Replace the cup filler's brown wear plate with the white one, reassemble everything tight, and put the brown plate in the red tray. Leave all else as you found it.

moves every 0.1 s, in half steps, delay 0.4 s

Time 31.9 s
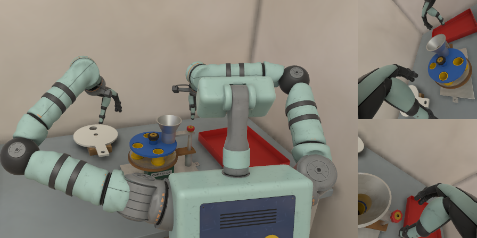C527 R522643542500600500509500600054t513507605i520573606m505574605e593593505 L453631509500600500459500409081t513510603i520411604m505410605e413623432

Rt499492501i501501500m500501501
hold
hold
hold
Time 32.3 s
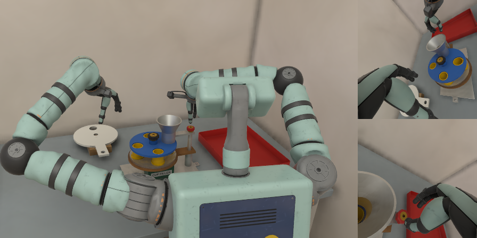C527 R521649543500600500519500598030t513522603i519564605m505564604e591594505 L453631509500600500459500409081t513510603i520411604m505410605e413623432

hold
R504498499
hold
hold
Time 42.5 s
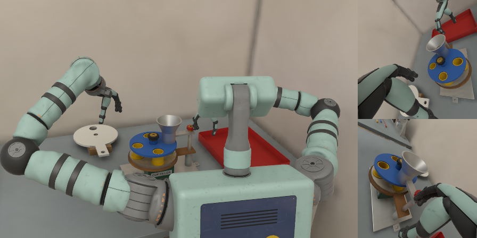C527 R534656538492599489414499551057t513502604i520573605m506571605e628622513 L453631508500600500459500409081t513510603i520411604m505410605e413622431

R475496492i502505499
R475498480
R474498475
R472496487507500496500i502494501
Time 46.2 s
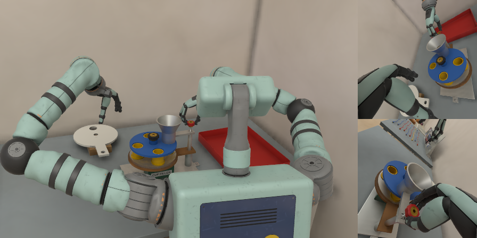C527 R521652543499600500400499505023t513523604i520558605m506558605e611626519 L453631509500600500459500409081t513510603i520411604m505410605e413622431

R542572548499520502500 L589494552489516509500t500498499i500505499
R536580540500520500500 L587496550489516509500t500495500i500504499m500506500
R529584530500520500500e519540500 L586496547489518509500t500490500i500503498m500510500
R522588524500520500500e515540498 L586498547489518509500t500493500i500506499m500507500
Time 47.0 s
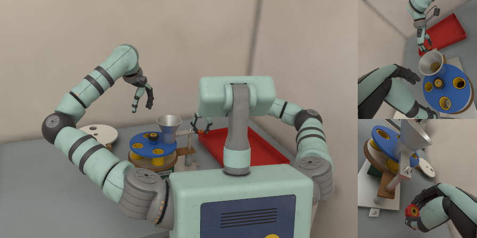C527 R533672559499600499404499527023t513523604i520558605m506558605e620636518 L480630525489598487444483419063t513499605i520425606m505422605e428621468

R501534498 L577524542489516507500t500491500i500505500m500510500
R501526498500502500500 L565534534491516508500t500497500i500506500m500505500
R499512498 L535540517494510505500t500496500m500506500
L504538499498506501500t501491498i500505499m500504499
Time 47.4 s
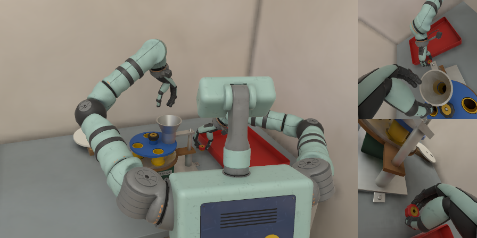C527 R536691562497600499408498539023t513523604i520558605m506558605e622645518 L498632537480596480436471428042t513487605i520435606m505432606e447618484

L492522491t502479493i499510497m500510496
Lt500497499i500503499m500502499
Lt499506502i501498501m500499501
Lt499511503m500496502
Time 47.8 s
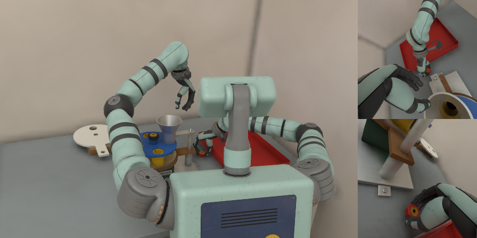C527 R536697562497600499409498541023t513523604i520558605m506558605e622648517 L512639544472593475431462438027t513480605i520441606m505441606e463619492

L499498498
hold
hold
R497498497
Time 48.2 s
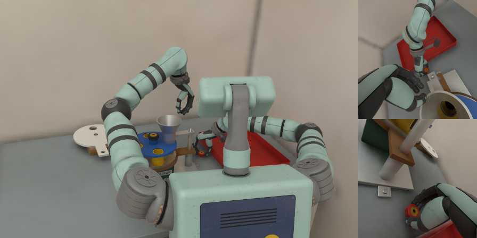C527 R536697562498600499409498541023t513523604i520558605m506558605e622648517 L511642543472593475430462439017t513474604i520445605m505445605e461621492

hold
hold
hold
Rt501509498i500495499m500496499 L495510494
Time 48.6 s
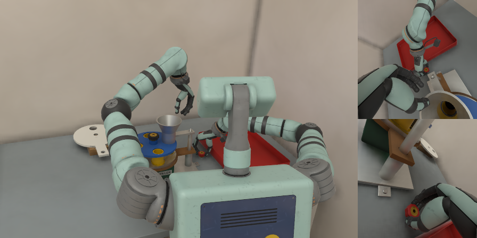C527 R536697562497600499409498541023t513523604i520558605m506558605e622648517 L511642543472593475430462439022t513478604i520443605m505444605e461621492

Rt500501500i500499500m500499500 L490524491
Rt500499500i500501500m500501500 L488530490
Rt500499500i500502500m500502500 L488532490e482534499
Rt500499500i500503500m500503500 L488528490e485532500
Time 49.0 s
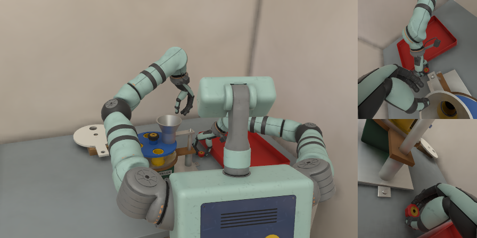C527 R536697562497600499409498541023t513523604i520558605m506558605e622648517 L511642543472593475430462439022t513478604i520443605m505444605e461621492

Rt500498500i500503500m500503500 L490522491
Rt500493500i500505500m500506500 L494514492
Ri500503500m500504500 L498508493
L499502496
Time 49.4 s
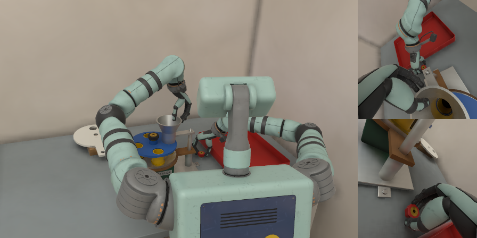C527 R536697562497600499409498541027t513520605i520560606m506560605e622648517 L509650542472593475430463439022t513478604i520443605m505444605e457626492

hold
hold
Lt500495500i500506500m500505500
hold
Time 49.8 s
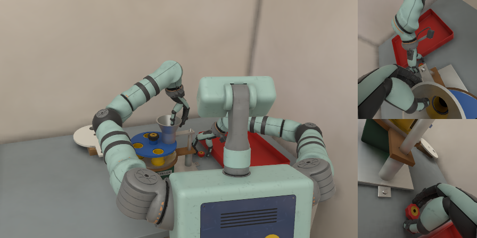C527 R536697562498600499409498541037t513515605i520565606m506565605e622648517 L507653541472593475430462439022t513478604i520443605m505444605e454630491

Li500506500m500505500
Lt500496500i500506500m500505500
Lt500497500i500506500m500505500
Lt500497500i500506500m500505500
Lt500496500i500506499m500505500
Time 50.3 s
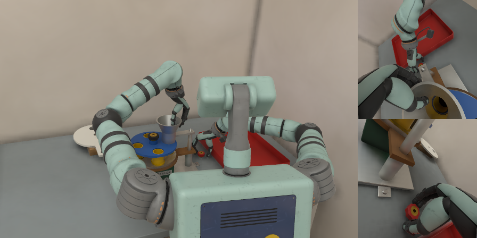C527 R536697562498600499409498541038t513514605i520565606m506565605e622648517 L507653541472593475430462439014t513474604i520448606m505448605e454630491

Lm500505500
Lt500496500m500505500
Lt500494498i498504499m500503498
Lt502479490i496510495m499508494
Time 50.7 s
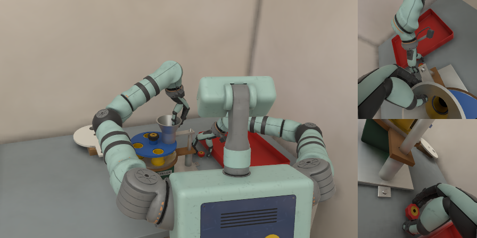C527 R536697562498600499409498541038t513514605i520565606m506565605e622648517 L507653541472593475430462439004t513471604i521454606m505453605e454630491

Lt504468481i495517491m498514490
R501486498 Lt506466479i495518490m498515490
R501472496 L501494498i496519490m498516490
R501462496 L501490496
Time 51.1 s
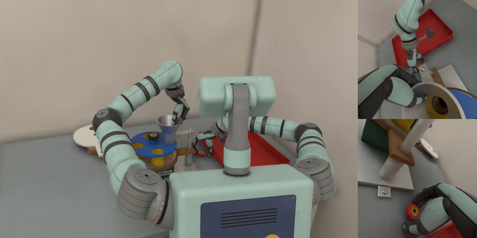C527 R536697562498600499409498541038t513514605i520565606m506565605e622648517 L507653541472593475430462439000t513469604i520457605m505457605e454630491

R499460498 L501490496i495519490
R499470498 L499488498
R501484498 L499482498
L501474498
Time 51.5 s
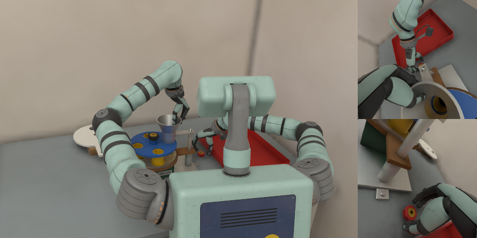C527 R536694562498600499409498541038t513514605i520565606m506565605e622647517 L507653541472593475430462439000t513466603i519458605m506457604e454630491

L501466498
L501468496
hold
hold
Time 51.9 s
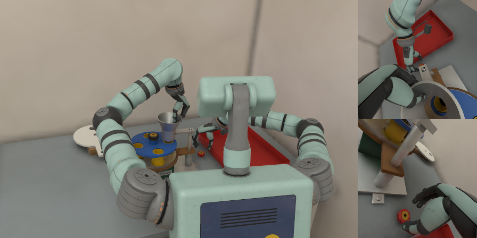C527 R536689562498600499409498541038t513514605i520565606m506565605e622644518 L507650541472593475430462439000t513466603i520458605m506457604e454628491

hold
hold
hold
L497496495
